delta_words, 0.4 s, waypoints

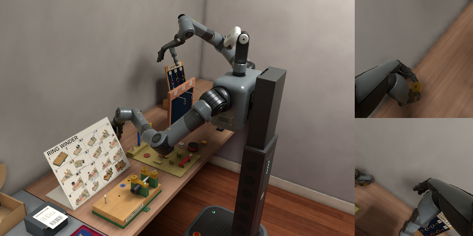R -30 637 1883, 0 100 0, -85 0 52, 96, tips 17 -13 122, 29 106 123, 6 107 125, -18 107 121. L -309 1041 1717, 1 100 0, 66 -1 -75, 10, tips 15 -28 123, 25 -64 125, 6 -44 67, -13 -41 58. Base. Camera 1069, 2 47 88, 100 -4 0

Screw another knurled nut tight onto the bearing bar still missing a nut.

R right 0t500500500 L right 40 up 71 near 22 close 10t503485496i499514495m500500497r500499498 B500500500
